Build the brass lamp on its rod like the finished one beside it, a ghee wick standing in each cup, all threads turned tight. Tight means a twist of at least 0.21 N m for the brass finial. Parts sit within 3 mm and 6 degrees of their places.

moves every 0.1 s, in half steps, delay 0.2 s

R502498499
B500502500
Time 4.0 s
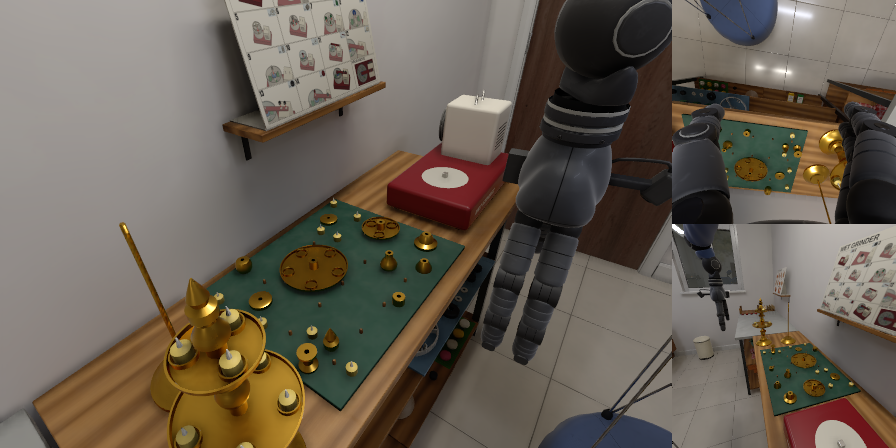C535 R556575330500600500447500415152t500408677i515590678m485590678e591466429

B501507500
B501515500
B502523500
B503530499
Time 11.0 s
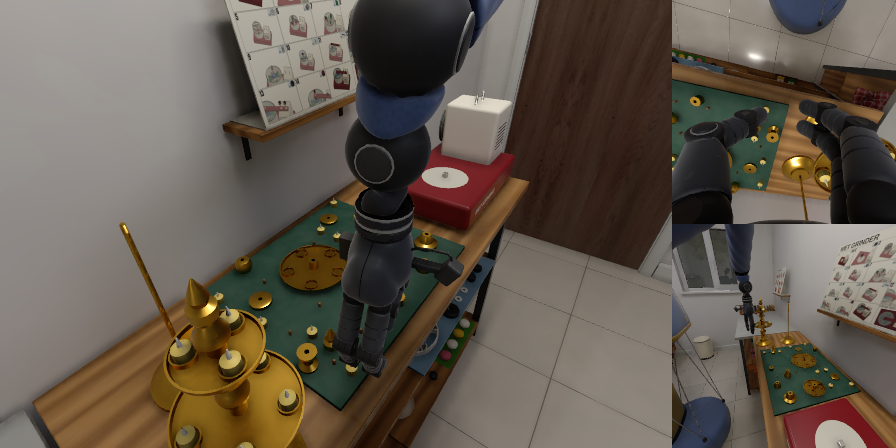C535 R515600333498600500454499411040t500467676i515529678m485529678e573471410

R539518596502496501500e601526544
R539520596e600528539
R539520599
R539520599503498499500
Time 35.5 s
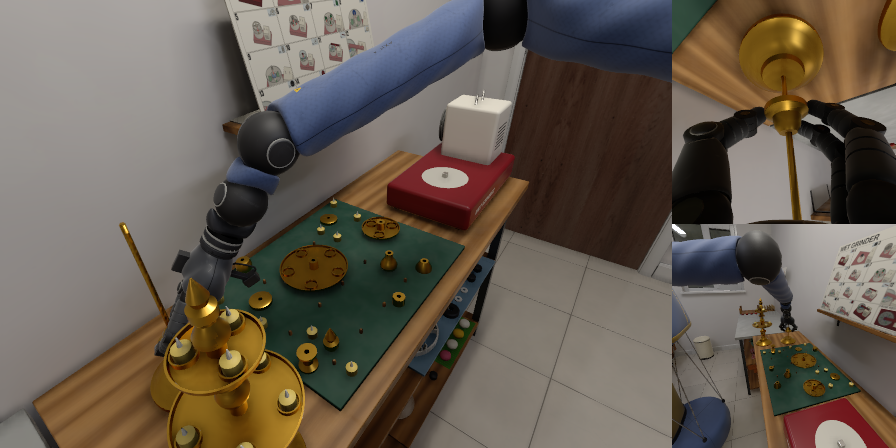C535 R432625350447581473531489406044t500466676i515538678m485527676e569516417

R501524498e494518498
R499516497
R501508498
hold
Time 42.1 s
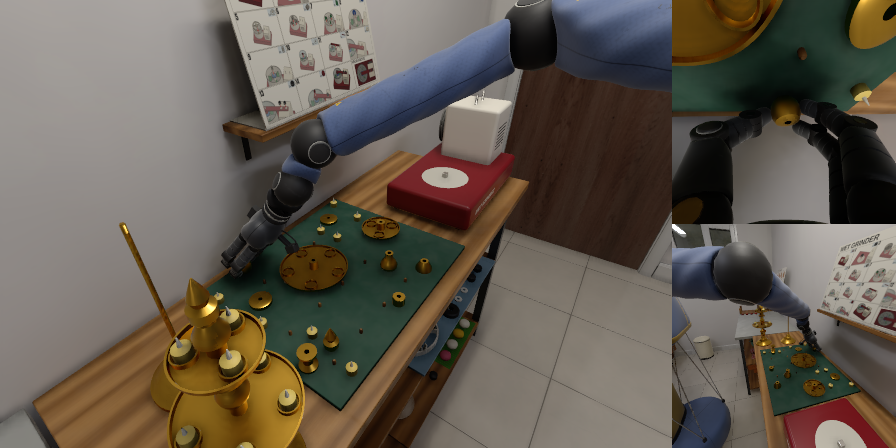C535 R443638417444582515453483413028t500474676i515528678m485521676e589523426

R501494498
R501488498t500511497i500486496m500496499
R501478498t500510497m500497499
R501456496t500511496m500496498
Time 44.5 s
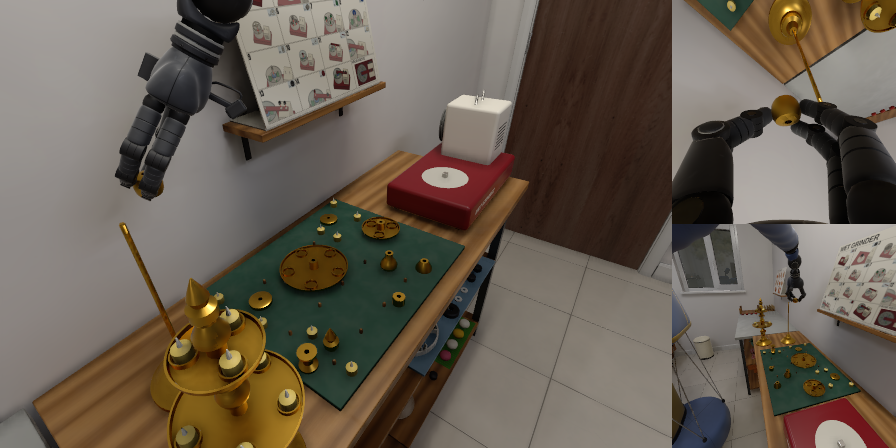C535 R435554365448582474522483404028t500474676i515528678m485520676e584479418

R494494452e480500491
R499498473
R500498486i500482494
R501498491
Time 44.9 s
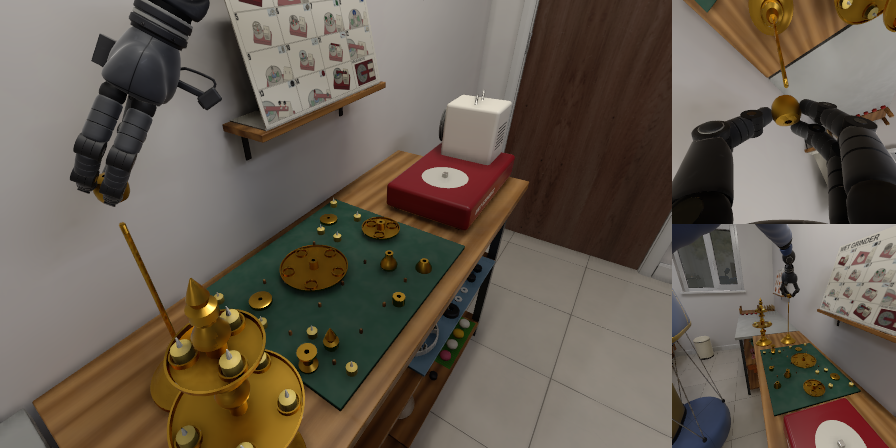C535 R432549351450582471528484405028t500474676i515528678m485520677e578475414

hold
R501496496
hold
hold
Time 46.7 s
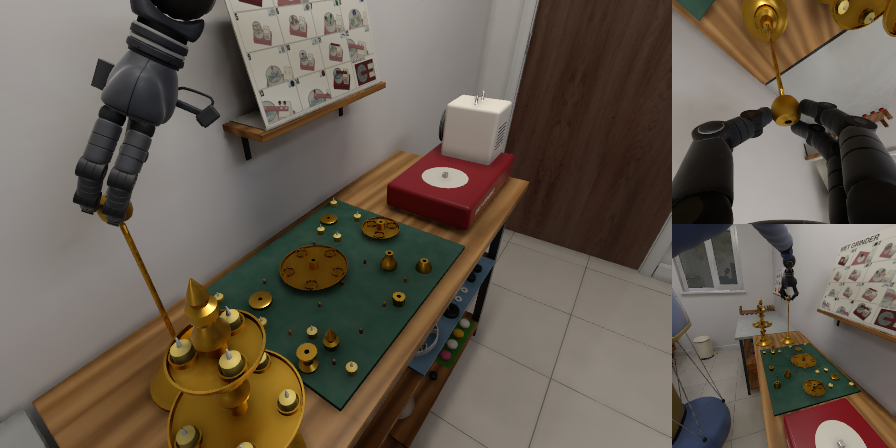C535 R432555350454584470527481406028t500474676i515528678m485520676e574478413

R501504496
R501506496
R502506497
R501504498
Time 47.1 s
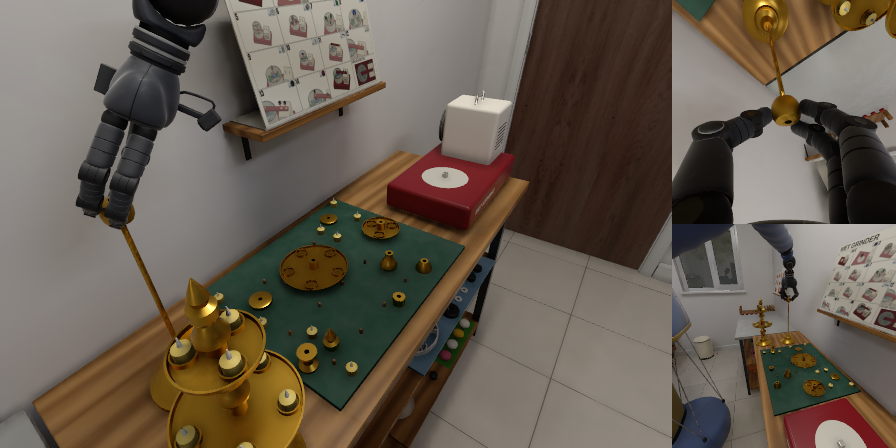C535 R432556350454584470527480406028t500474676i515528678m485520676e574479413

R501504498
R501502496
hold
hold
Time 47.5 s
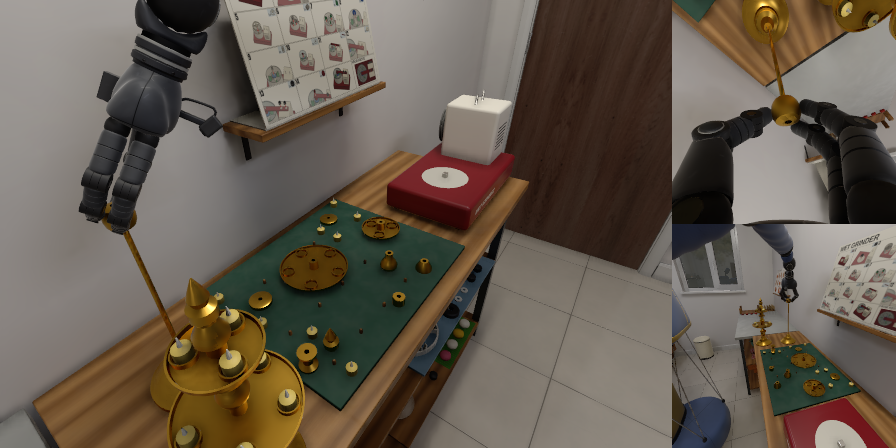C535 R432558350454584470527480406028t500474676i515528678m485520676e574480413

R501496498
hold
R501510498
R502534497e492520502
R502560497e492530504
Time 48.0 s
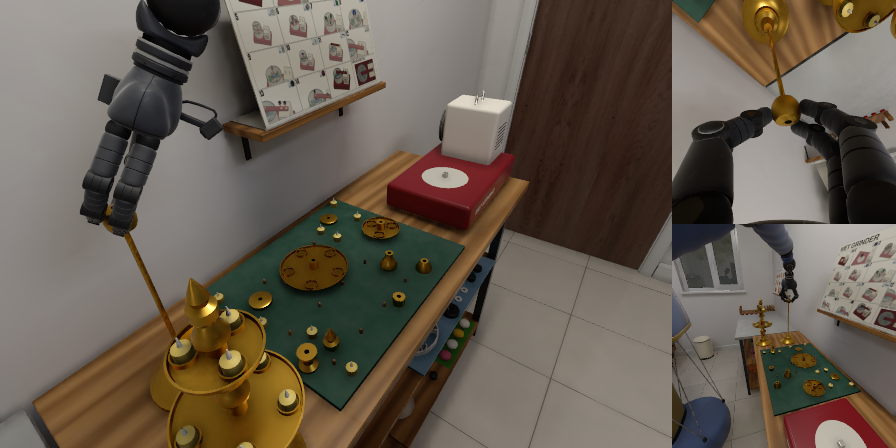C535 R432560350454584470527481406028t500474676i515528678m485520676e574481414

R501580498e488546507
R501590498e487556508
R502590497e490554508
R502588497e491550506
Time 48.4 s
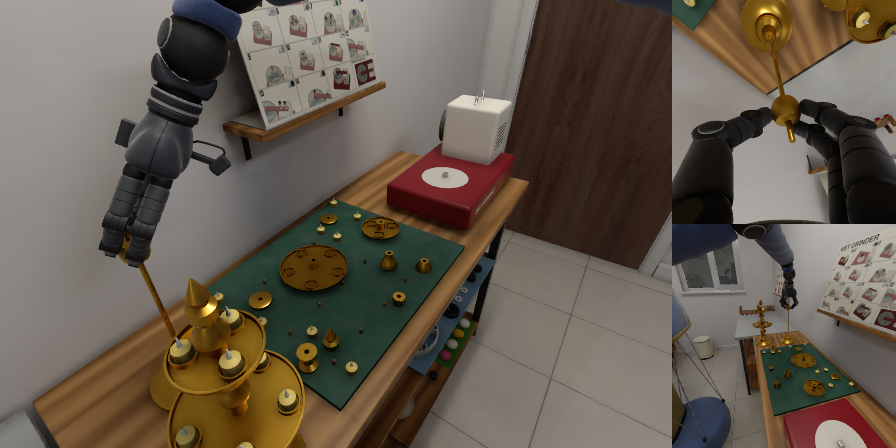C535 R432577350455584470527480406028t500474676i515528678m485520676e572489415

R502588497
R502586497
R502590497
R501590498e486556500
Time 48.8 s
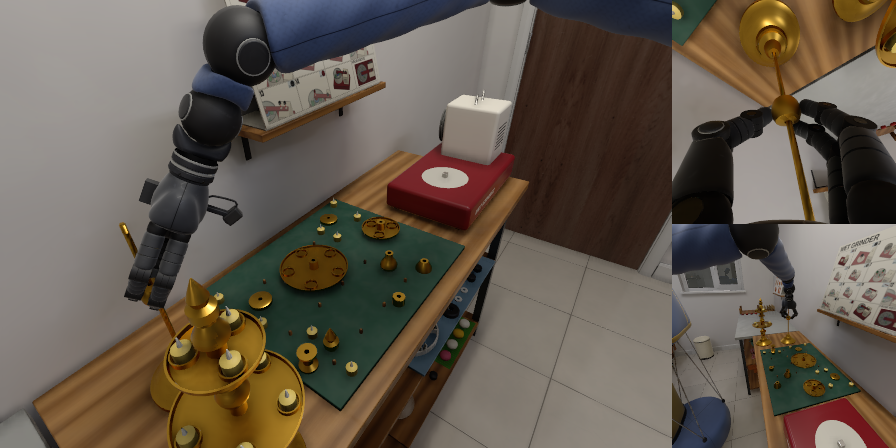C535 R432595350454584470527480406028t500474676i515528678m485520676e570497416

R501588498e487550498
R501572498
R504556498
R501534498
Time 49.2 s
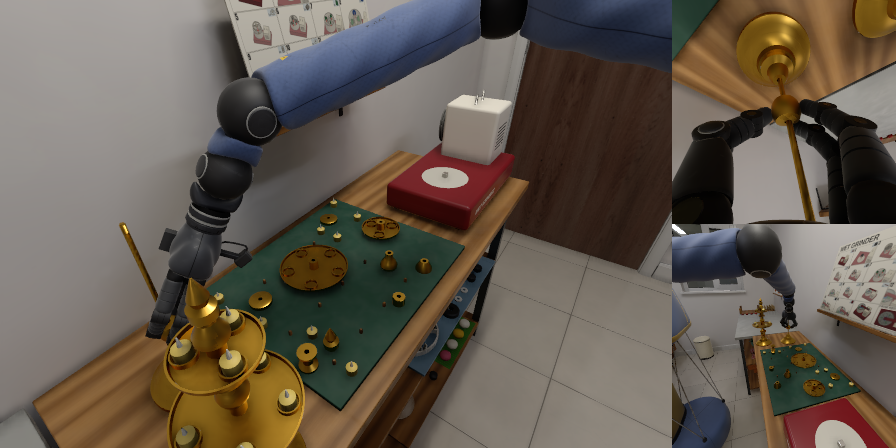C535 R432615350455584469527480406027t500474676i515528678m485520676e568508416

R501522498t500514495i500481494
R502512497
R502504497
hold
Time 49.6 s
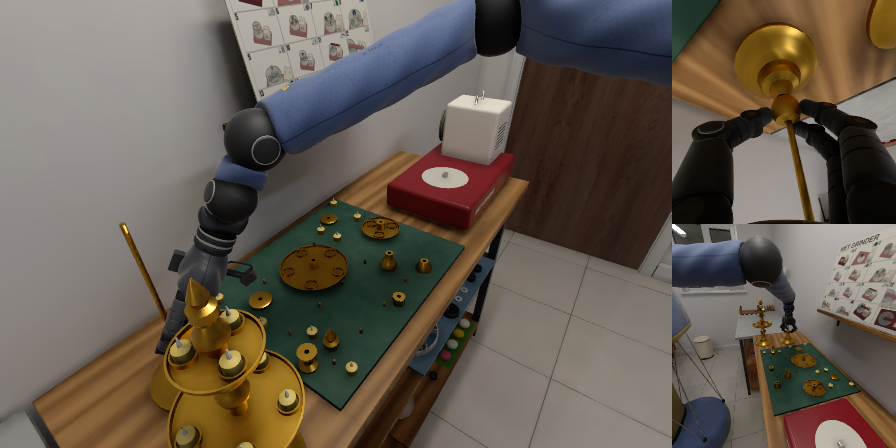C535 R432623350454584470527480406027t500474676i515528678m485520676e567515416

hold
R501496498i500486496
Rt500503501i500492499m500504502
Rt500478507i500512504m500520506
Rt500451506i500533506m500545507
Rt500442500i500547503m500555503
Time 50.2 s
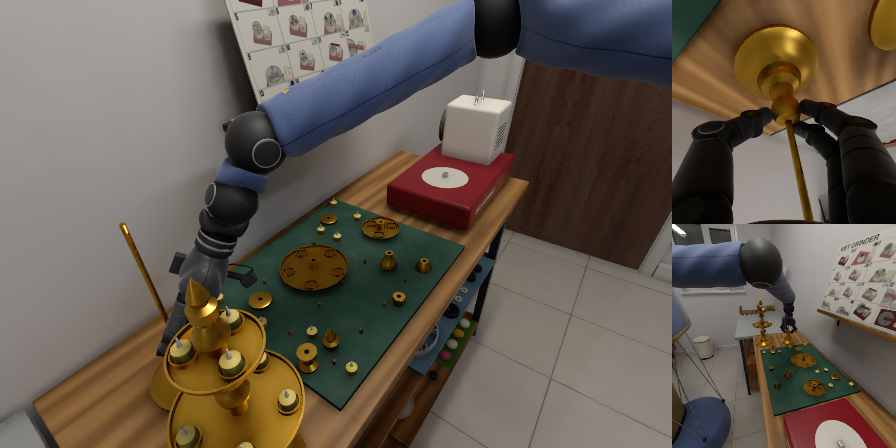C535 R432624350454584470527480406030t500473677i515529679m485522678e567515416

Rt500455494i500544498m500543498
Rt500477493i500532493m500529493
Rt500490496i500519495m500516495
Ri500510497
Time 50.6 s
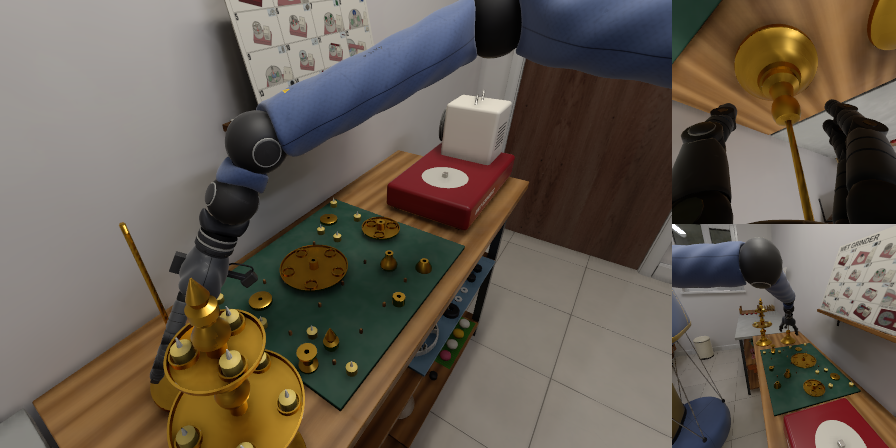C535 R432624350454584470527480406133t500417681i515572684m485575683e567515416

R501496498t500503500i500498499m500499499
R508486503t500512500i500488500m500489500
R514474507
R520472509t500510499i500490499m500490499
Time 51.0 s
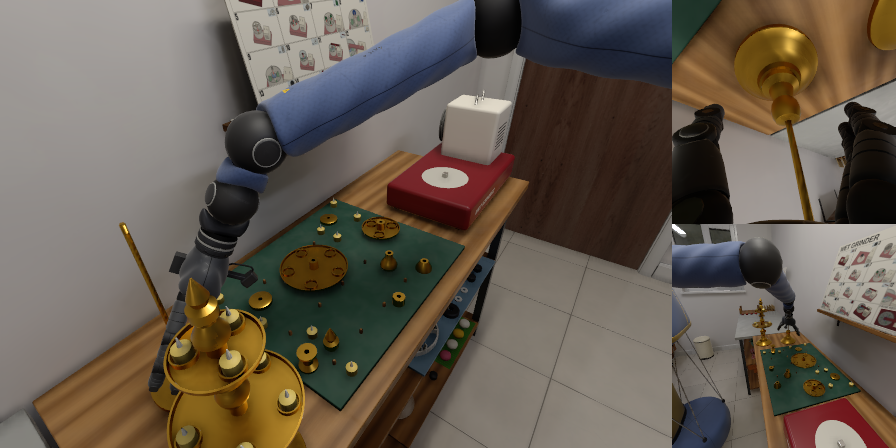C535 R432624350454584470527480406152t500409677i515589679m485589679e567515416

R524478507t500508499i500490499m500490499
R527484506t500507499i500490499m500490499e522486510
R530490509t500506500i500489500m500489500e525490512
R532492507t500506500i500488500m500488500
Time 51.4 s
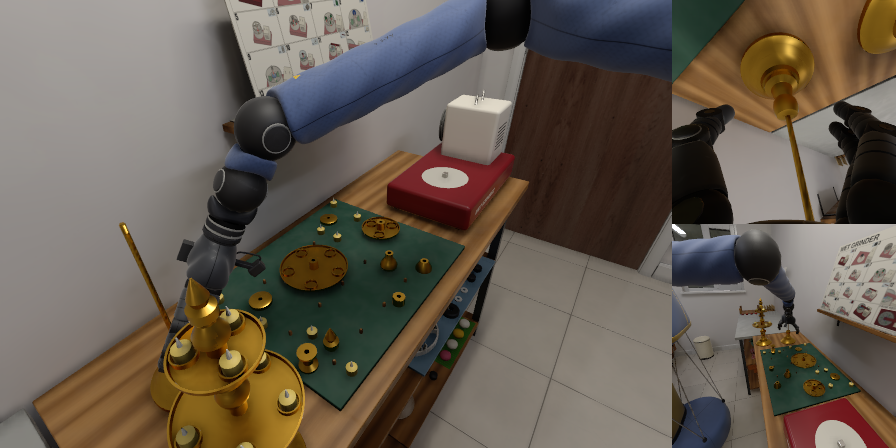C535 R437619353454583470527481406125t500425677i515572678m485572678e573511419

R533496512501500498500t500507500i500488500m500488500
R528498516503496499500t500508500i500488500m500488500
R521498522503492499500t500509500i500488500m500488500
R518500527504490498500t500509500i500488496m500488497
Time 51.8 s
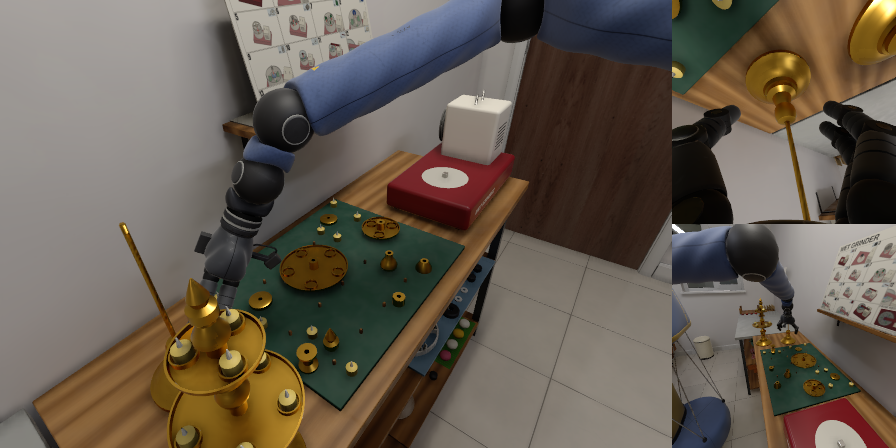C535 R443618355454584470527481406106t500431677i515559678m485560678e578511421

R514502529507488497500t500509500i500488491m500488492
R511502529507488497500t500509500i500487485m500487486
R510502528506488499500t500509500i500495493m500492488
R509502530506488499500t500511494i500496492
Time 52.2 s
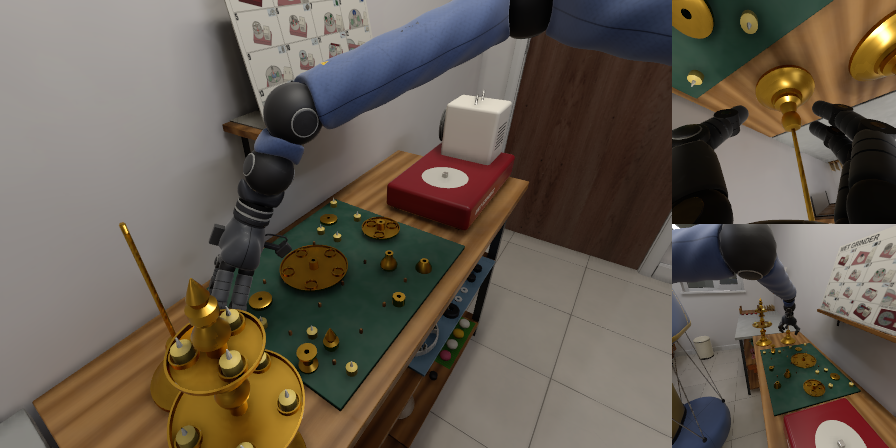C535 R447618361457585469534484407080t500442677i515544674m485544675e581509423

R510502531507488497500t500512490i500498495m500498495e497488498
R511502529507488497500t500512485e501484498
R511502529507488500500t500509491i500499499m500498498
R511502529506488499500t500506500i500496498m500496498
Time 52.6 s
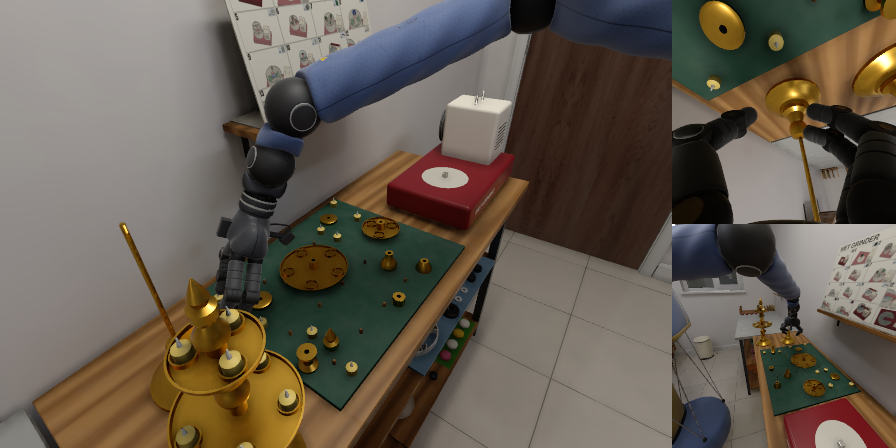C535 R450620369462587469543487411055t500458669i515535661m485535662e582506423

R509500530506490499500t500499500i500500499m500500499
R510506528507490497500t500500497
R509504530507488497500t500499496
R509502530506488499500t500500496
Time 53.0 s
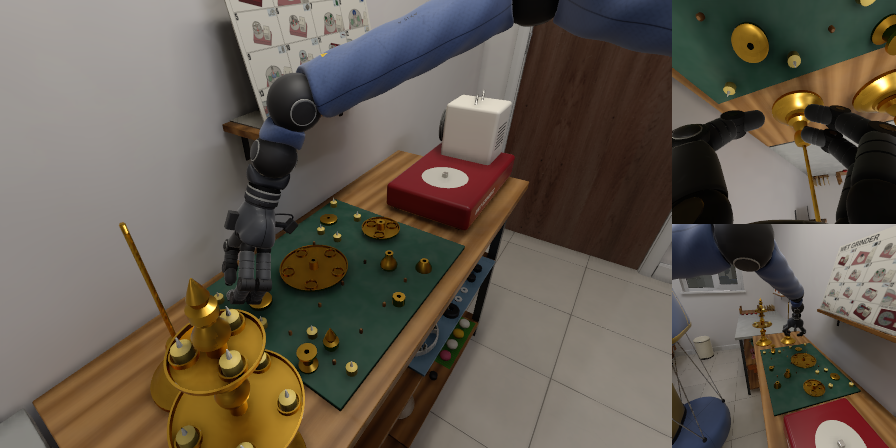C535 R452621376465588469550491414047t500464664i515533660m485533660e583505423

R510502528506488499500
R511504529507488497500
R509510526507488497500
R505518521506492499500
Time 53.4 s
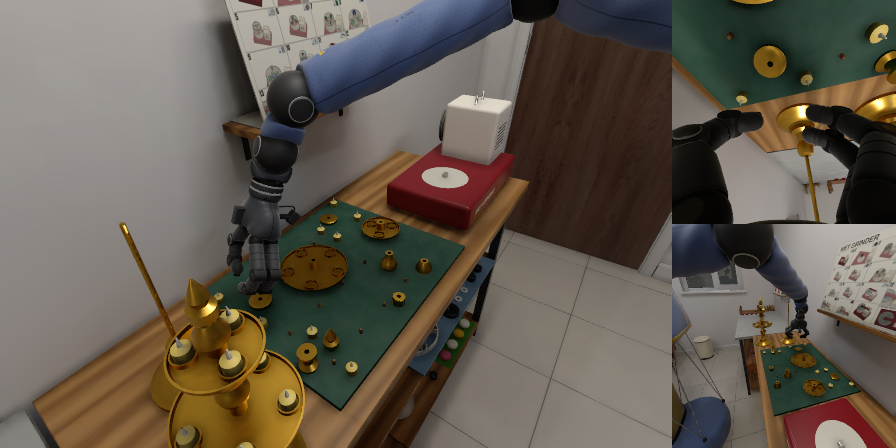C535 R454622383469590470558493419048t500464659i515534660m485534660e583503422

R505524513503496499500e489508498
R505530506503498499500
R502530501
R501528498
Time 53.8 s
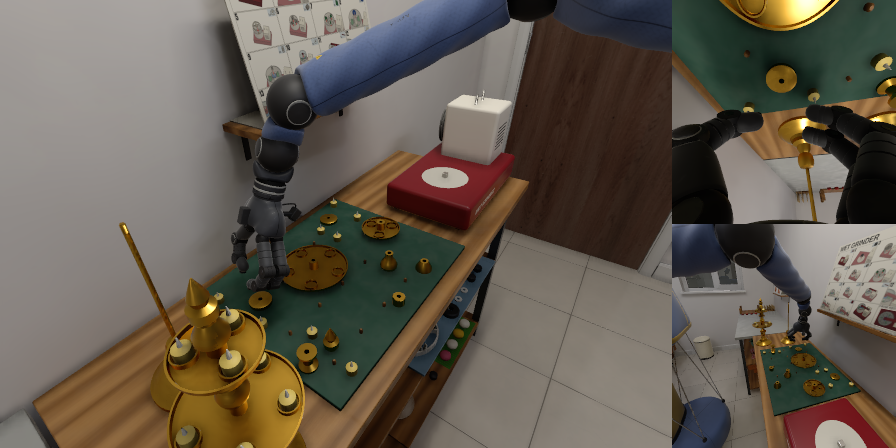C535 R456626388471591471562495422048t500464659i515534660m485534660e581503422

R499520497
R499512497
R501504498
R501500498
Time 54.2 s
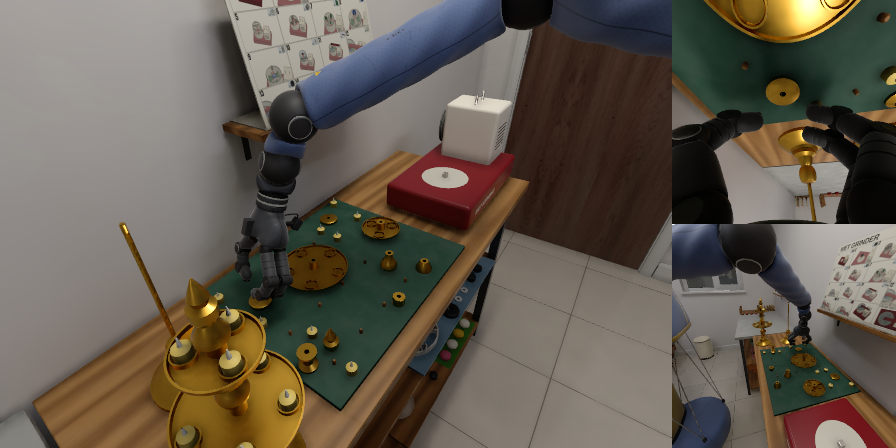C535 R456633388471591471563495422048t500464659i515534660m485534660e580507422

hold
hold
R502510501
R502522504499500502500
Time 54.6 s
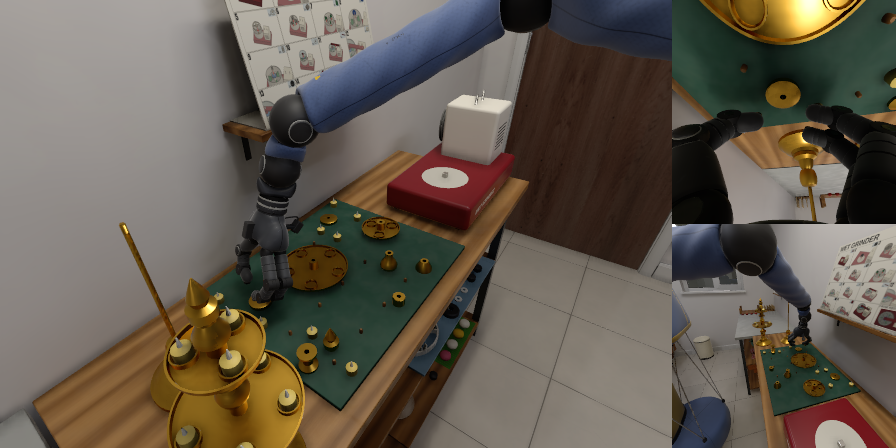C535 R456634388471591471563495422048t500464659i515534660m485534660e580507422

R502528504
R502528504
R500522500
R499514497
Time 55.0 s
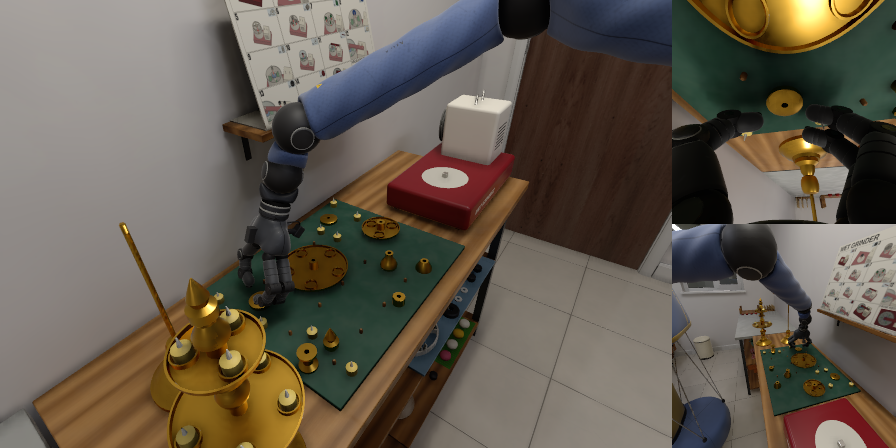C535 R456640389471591471563495422048t500464659i515534660m485534660e580511422

R502506497
R502500497
hold
hold
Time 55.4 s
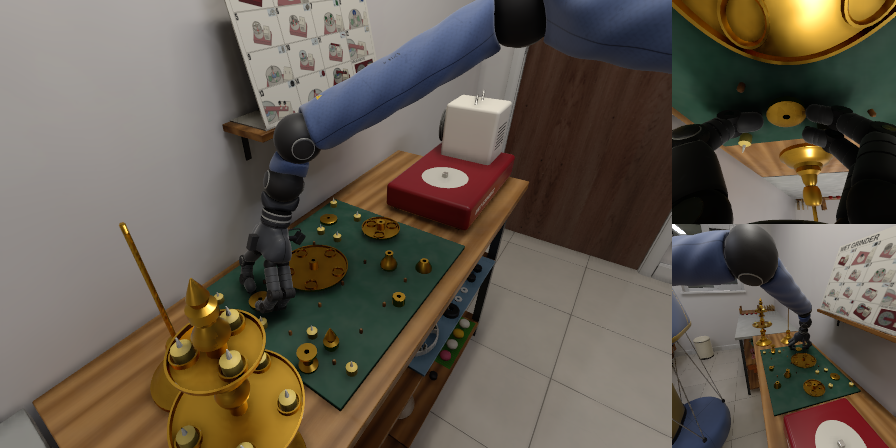C535 R456643390471591471563495422048t500464659i515534660m485534660e579513422

Rt500508500i500492501m500492501
Rt500512500i500488501m500488501
Ri500488500m500488500
Rt500501498i500498498m500501499
Rt500504496i500495496m500503498
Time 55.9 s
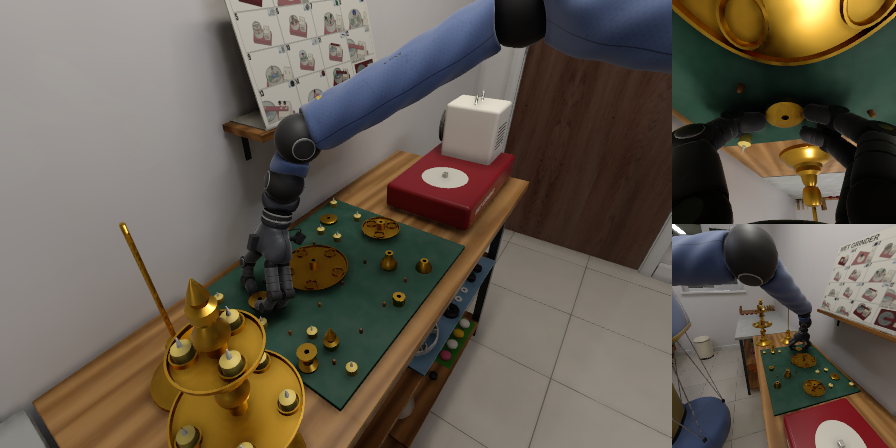C535 R456643390471591471563495422038t500469660i515531662m485526661e579513422

Rt500507495i500493495m500501498
hold
Rt500508497i500491497m500497499
Rt500508497m500497500
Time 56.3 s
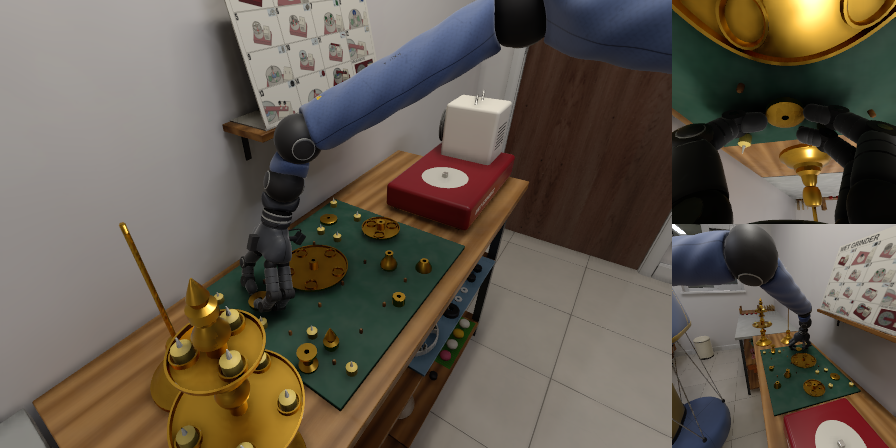C535 R456643390471591471563495422038t500469659i515532661m485526658e579513422

R501492498i500490497
R501486498
R499480497
R501462496e501480498
R501436496e506466499
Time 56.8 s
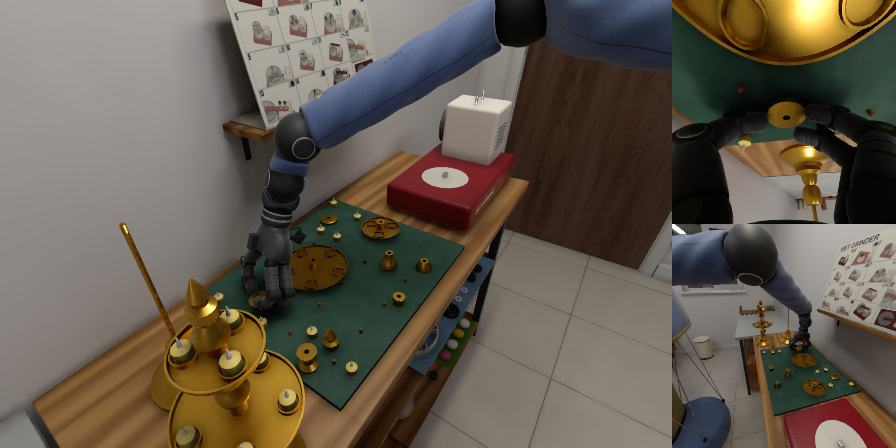C535 R456642390471591471563495422035t500470659i515533661m485523658e580513422

R495414489e506458499
R487400477500502500500e501452496
R482398466499504497500e490454490
R478396461499506497500e491454489
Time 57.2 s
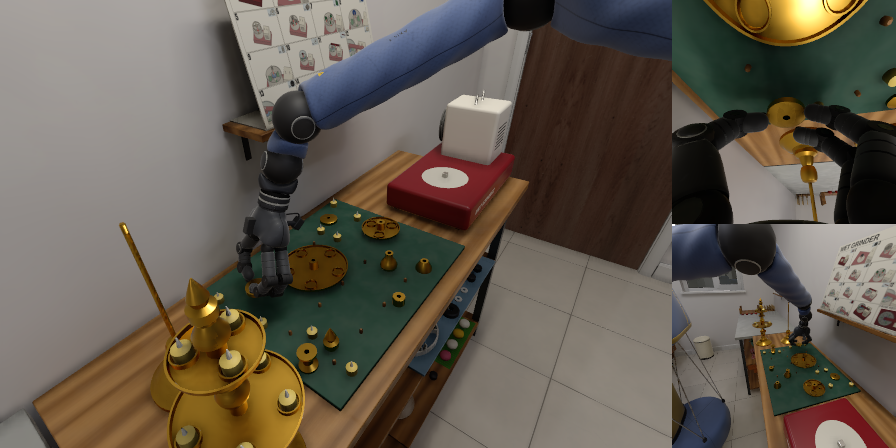C535 R455627388470591471562496422035t500470659i515533661m485523658e582502422

R476396460500506500500e487456487
R479398459500506500500e490456486
R481396460500506500500e488454485
R480396462500506500500e485456483
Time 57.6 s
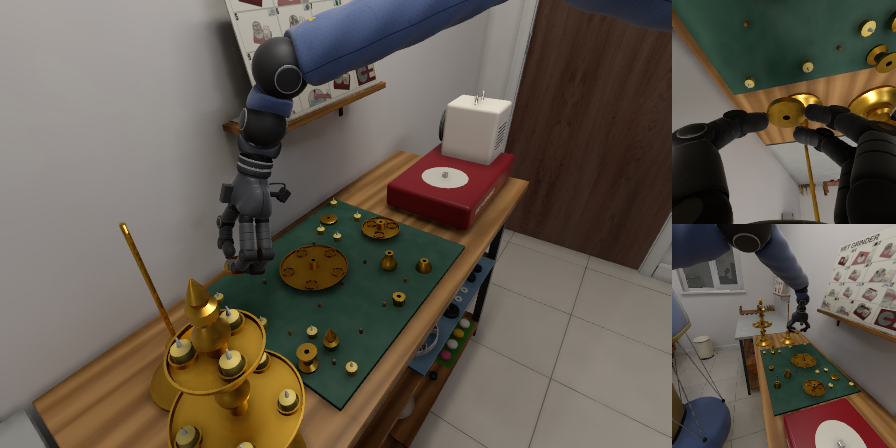C535 R450605380469591472559495419035t500470659i515533661m485523658e581491420

R478396461500506500500e485452480
R478398458500504500500
R479398459498504499500
R478396461498506499500
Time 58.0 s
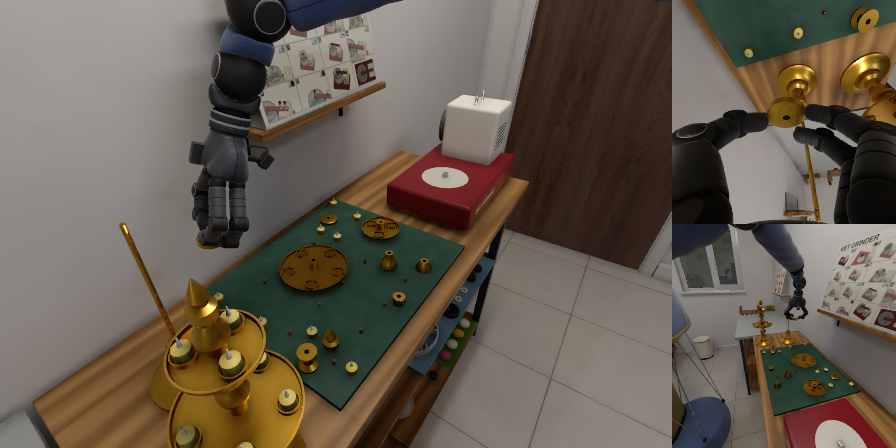C535 R446586374468591474555496417035t500470659i515533661m485523658e579482417

R478396461501506498500e480450472
R479396459501506498500e481444468
R473410450500506500500
R465432438
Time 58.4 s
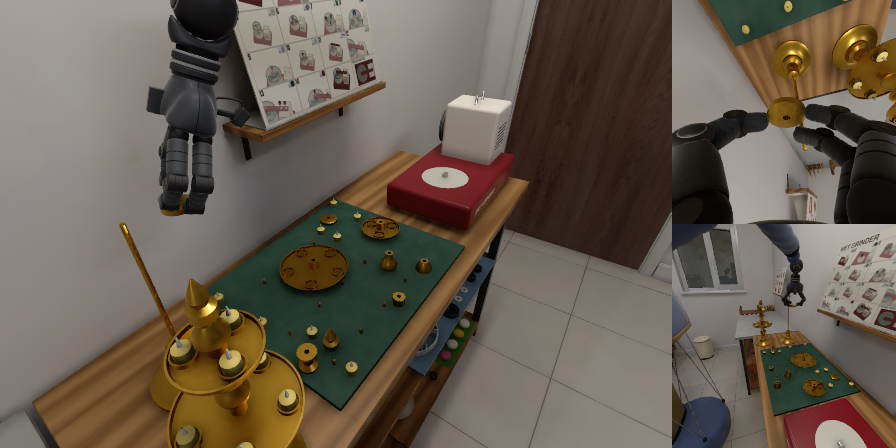C535 R441561365467591475551495414035t500470659i515533661m485523658e575468410

R463460436500502500500
R472486449
R483498469
R491498482
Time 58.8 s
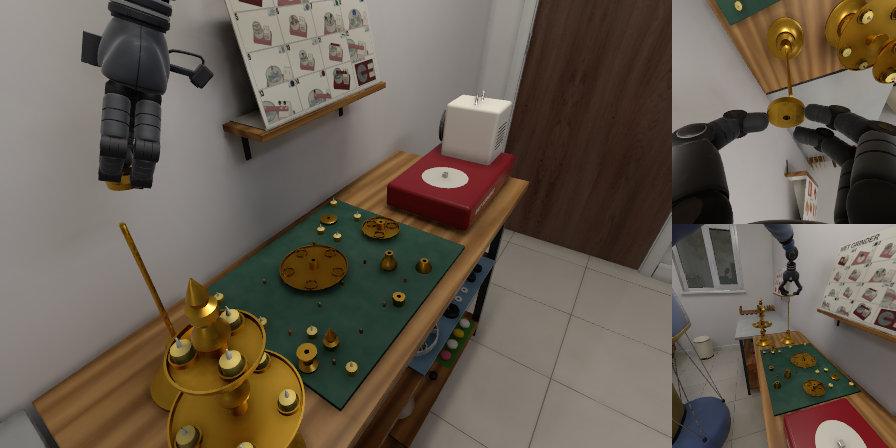C535 R434549354467591476549495413035t500470659i515533661m485523658e569464404

R498496489
R500496493
hold
hold
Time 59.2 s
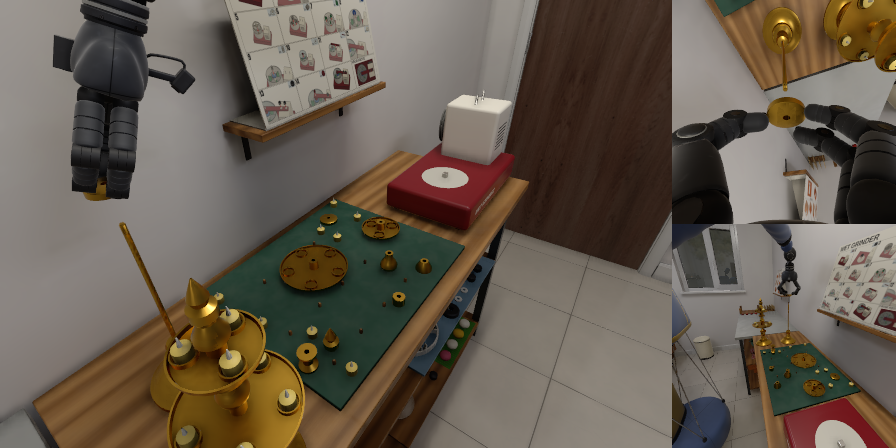C535 R431549349467591476548495413035t500470659i515533661m485523658e565464402

hold
hold
R502506497
R502516497501500498500t500507498i500489496e491504496
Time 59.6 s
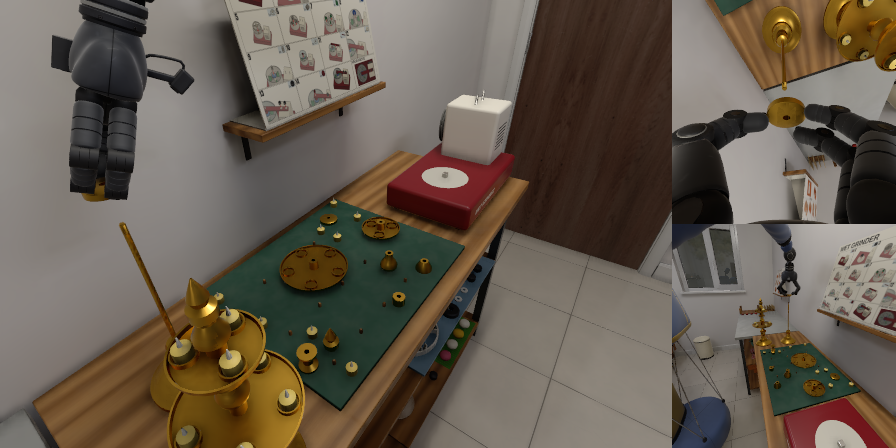C535 R431549349466591476549495413035t500470659i515533661m485523658e565464402

R499522497
R498518496
R502518497
R502518497
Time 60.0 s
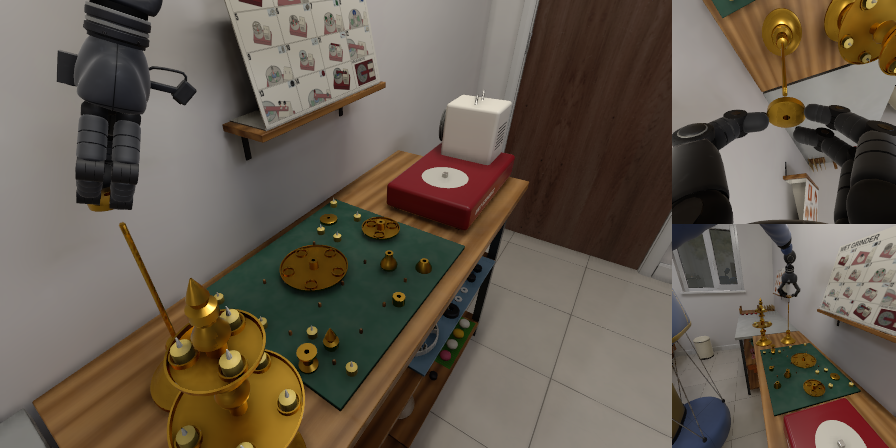C535 R431554349467591476548495413035t500470660i515533661m485523658e564465401

R502518497
R501518498
hold
R501500496
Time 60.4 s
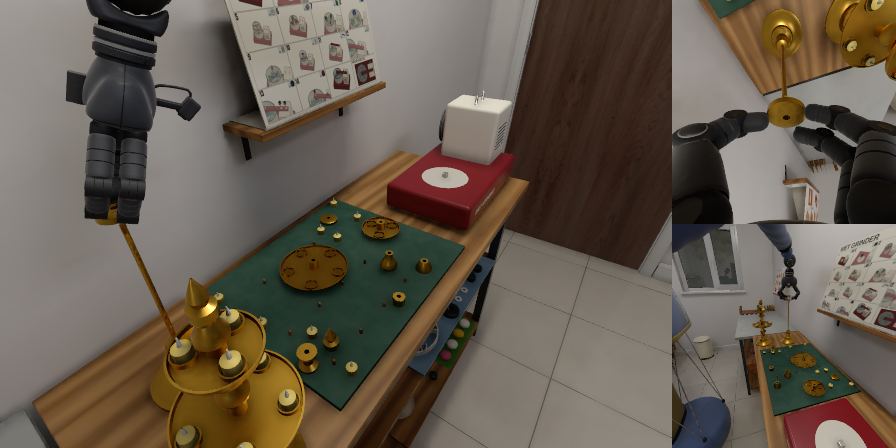C535 R431558349467591476549495413035t500470660i515533661m485523658e564467402

hold
hold
R501496498
R501500498
R501506498
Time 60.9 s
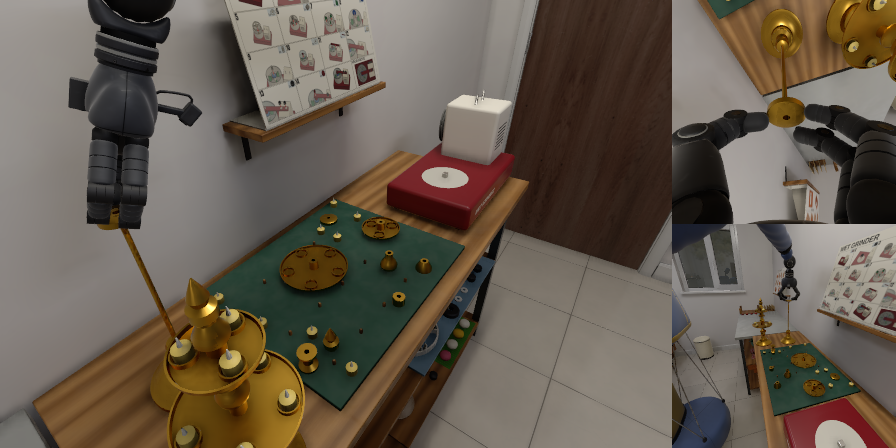C535 R431559349467591476549495413035t500470660i515533661m485523658e563468403

R501508498
R499508497
R501508496
R502508497
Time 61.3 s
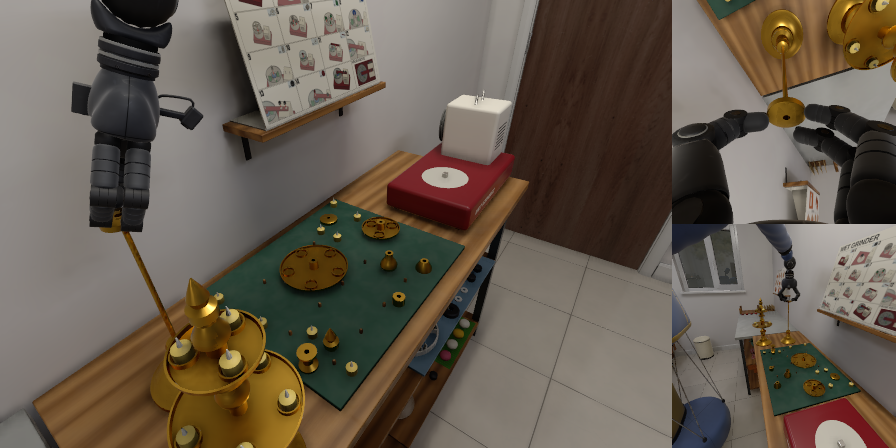C535 R431561349467591476549495413035t500470660i515533661m485523658e563469403

hold
hold
R501496496
hold
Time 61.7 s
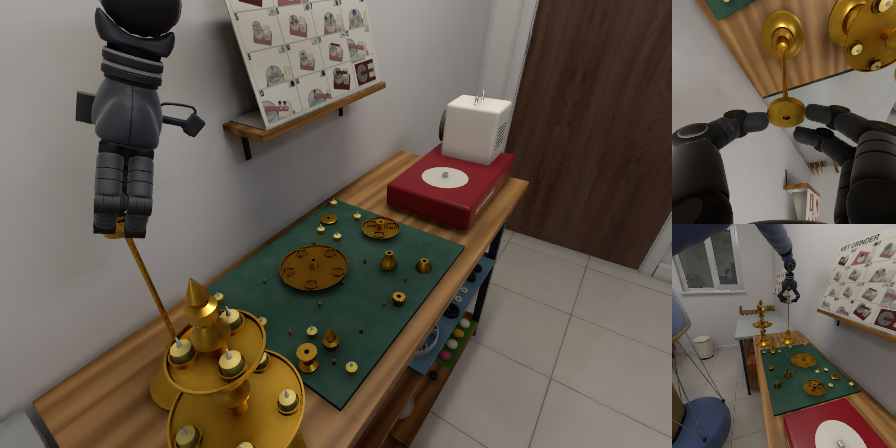C535 R431563349467591476549495413035t500470660i515533661m485523658e563470403

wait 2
R501524498
R501556498499500502500e493534510
R501576498498500503500
R501580498498500503500
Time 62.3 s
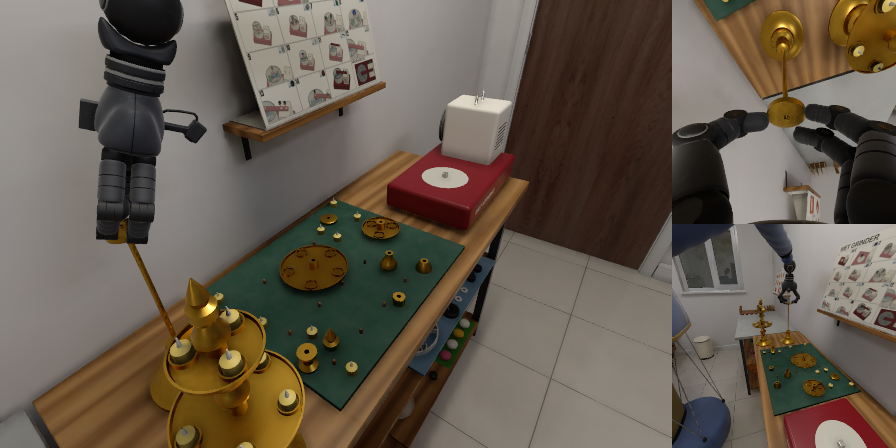C535 R431567349467591476549495413035t500470660i515533661m485523658e563472404

R502588497
R501590496501500503500e489558512
R502592497e489556509
R501592498e488556507
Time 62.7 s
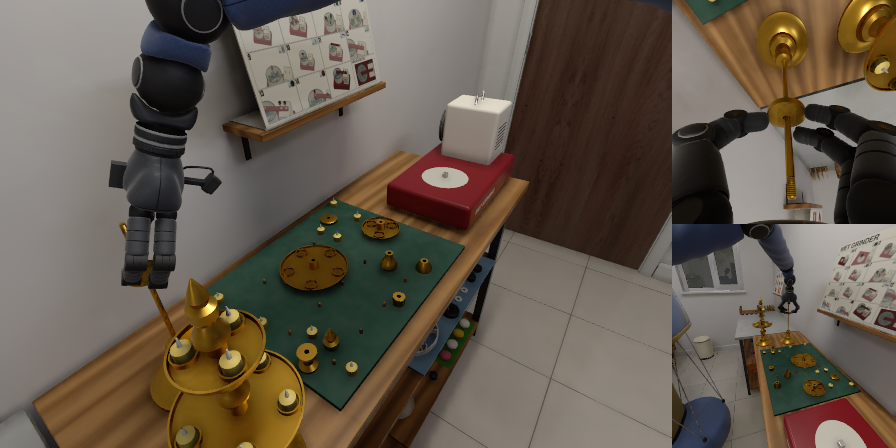C535 R431587349466591475549494413035t500470660i515533661m485523658e561483407

R501594498e485562504
R501588498t500508496i500487495m500499499e486558503
R499568497e489548502
R501548498e493538503
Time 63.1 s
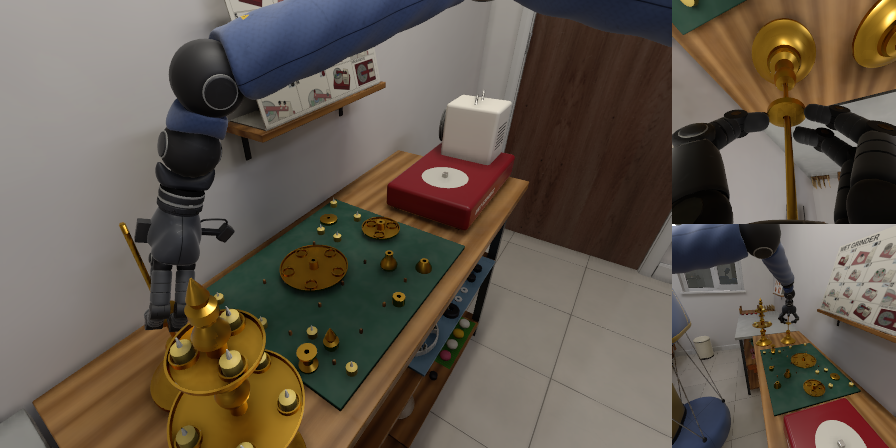C535 R431610349465590475549495413034t500471660i515533661m485523658e558497408

R502532497e494528501
R502522497e496518499
R499510497e497512501
R501500498e497504498
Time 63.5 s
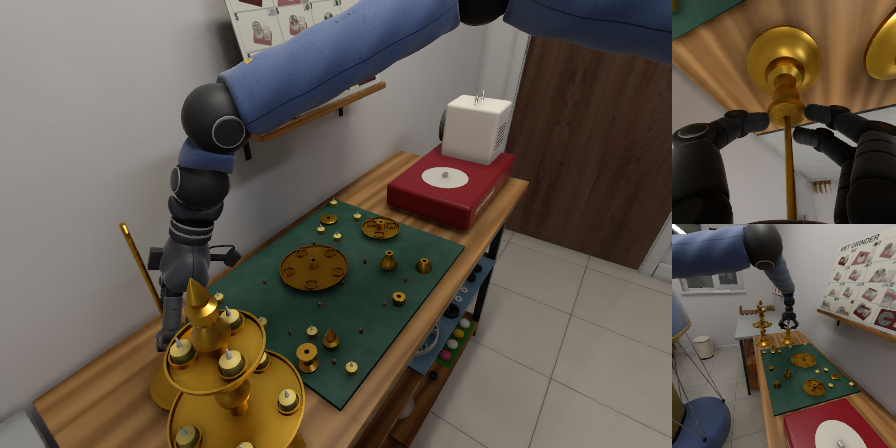C535 R431619349465590475549495413034t500471659i515533661m485522657e556503408

hold
hold
hold
hold
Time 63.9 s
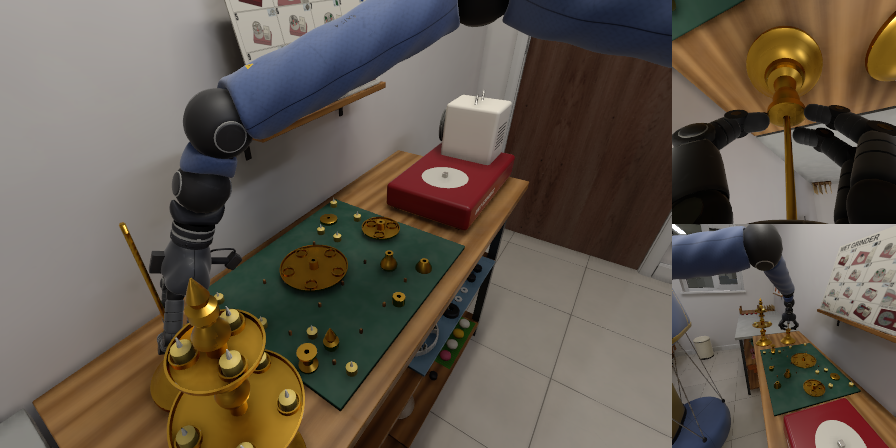C535 R431620349465590475549495413034t500471659i515533661m485522657e556502408

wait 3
R501496498
hold
hold
Rt500507497
Rt500503499i500494498
Rt500499500i500501500
R499498497t500498500i500502500m500502500
Rt500497500i500503501m500503500
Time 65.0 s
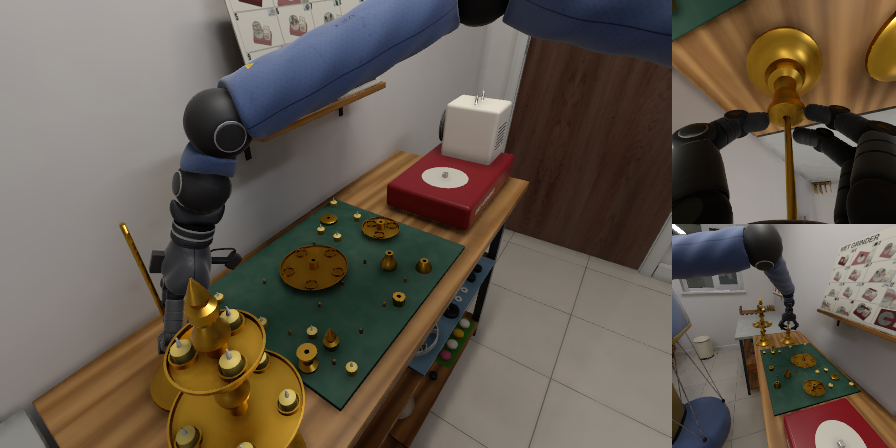C535 R431620349465590475549495413034t500471660i515533661m485522657e556502408

Rt500495500i500505503m500505500
Rt500494500i500505505m500509501
Ri500502502m500509502
Rt500498499i500497497
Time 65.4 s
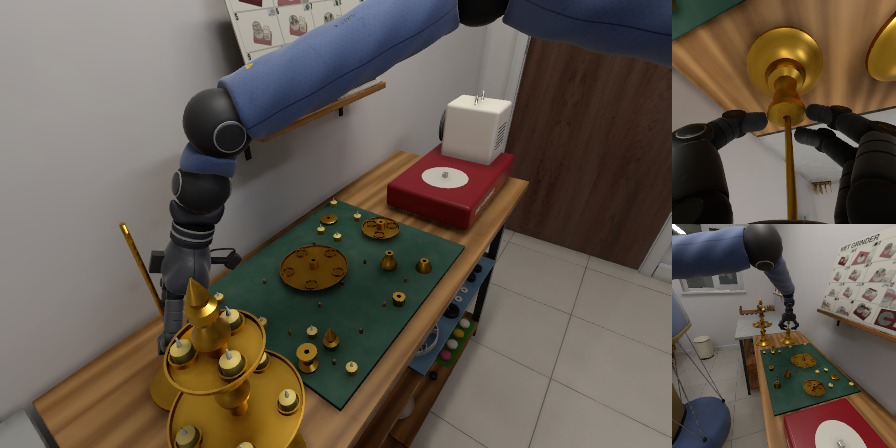C535 R431620349465590475549495413040t500468660i515536662m485525657e556502408

Ri500496495
Rm500502501
hold
hold
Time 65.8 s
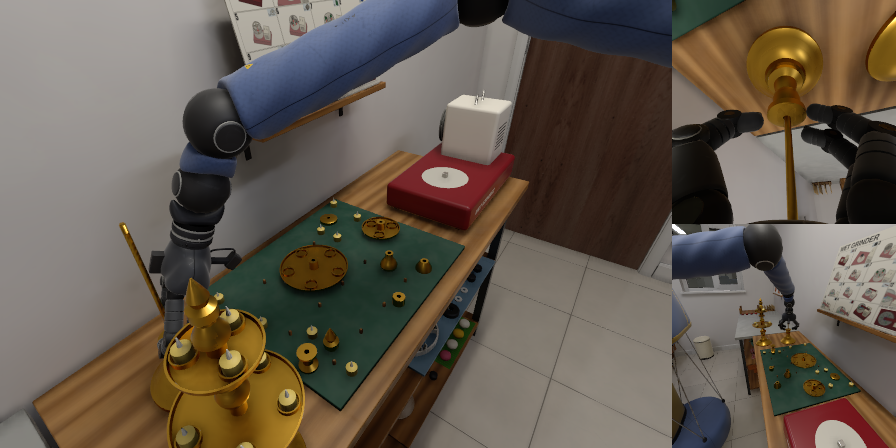C535 R431620349465590475549495413047t500464659i515535661m485533659e556502408

R509480501
R519466508
R534466518
R545476523
R546484524
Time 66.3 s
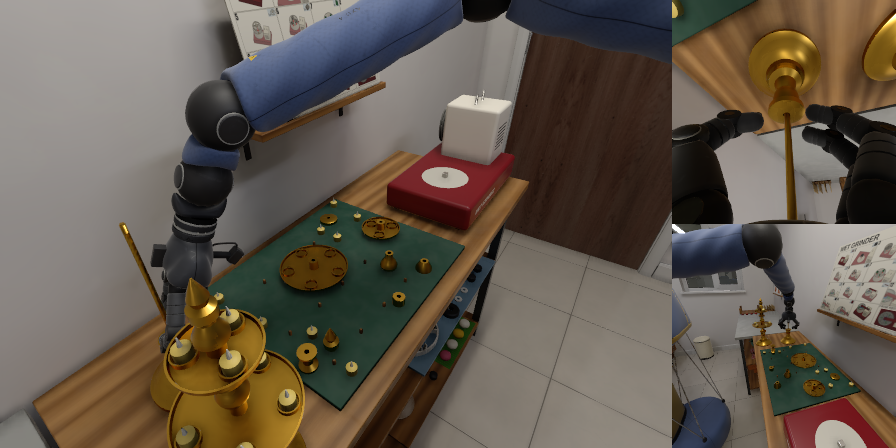C535 R434615351465590475549495413048t500464658i515535660m485534660e561500411

R538490519
R520496509e519498511
R506498502e503500502
Re498500499
